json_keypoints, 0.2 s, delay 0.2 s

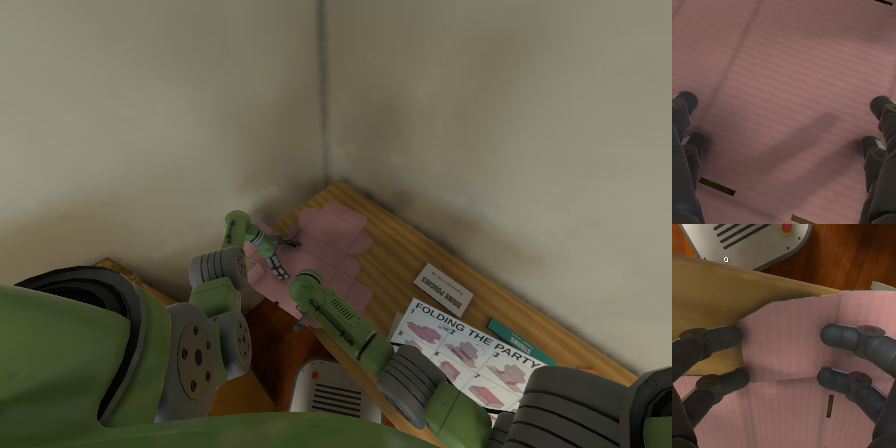R 296 102 15, -3 -8 -100, 38 92 -9, 53, tips 18 -36 134, 18 33 132, -18 33 132, -18 -35 133. L 489 259 25, -4 -63 -78, -100 5 1, 126, tips 18 74 146, 18 -74 146, -18 -75 146, -18 74 147. Base. Camera 101 9 839, 59 10 -80, 16 -99 0
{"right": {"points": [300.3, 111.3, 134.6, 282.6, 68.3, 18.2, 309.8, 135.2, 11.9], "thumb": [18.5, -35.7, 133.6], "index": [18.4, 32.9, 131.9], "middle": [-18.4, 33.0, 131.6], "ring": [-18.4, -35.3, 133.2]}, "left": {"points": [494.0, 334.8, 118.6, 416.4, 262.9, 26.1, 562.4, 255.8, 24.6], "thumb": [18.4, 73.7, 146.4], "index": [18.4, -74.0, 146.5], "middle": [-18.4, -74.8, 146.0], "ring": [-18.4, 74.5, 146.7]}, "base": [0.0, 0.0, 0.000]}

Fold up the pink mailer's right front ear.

{"right": {"points": [317.0, 147.1, 149.3, 293.7, 90.9, 41.9, 314.7, 142.7, 26.0], "thumb": [18.5, -26.3, 129.5], "index": [18.4, 32.9, 132.0], "middle": [-18.4, 33.9, 132.0], "ring": [-18.4, -27.6, 130.2]}, "left": {"points": [488.5, 333.5, 107.4, 411.9, 260.6, 15.0, 557.8, 253.1, 15.4], "thumb": [18.4, 73.3, 147.0], "index": [18.4, -73.8, 147.0], "middle": [-18.4, -64.7, 149.2], "ring": [-18.4, 61.4, 151.2]}, "base": [0.0, 0.1, 0.000]}
